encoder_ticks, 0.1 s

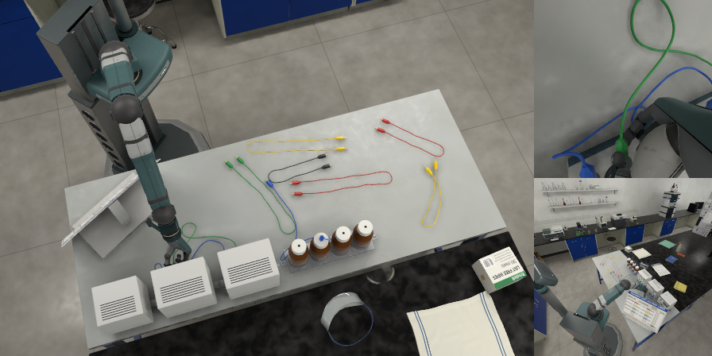R joints 39 61 78 5 -115, 589 -482 44, 18 -85 -49, 52 51 -69, 3, tips 19 34 107, 19 58 107, 7 45 62. Torso joints 661. Base. Camera 1174 -713 1943, -24 34 -91, 85 52 -3
2496,2744,2935,2101,734,3,19,34,107,19,58,107,7,45,62,661,0,0,2048

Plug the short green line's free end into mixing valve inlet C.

2495,2734,2956,2090,735,0,20,54,95,22,40,95,7,46,62,661,0,0,2048
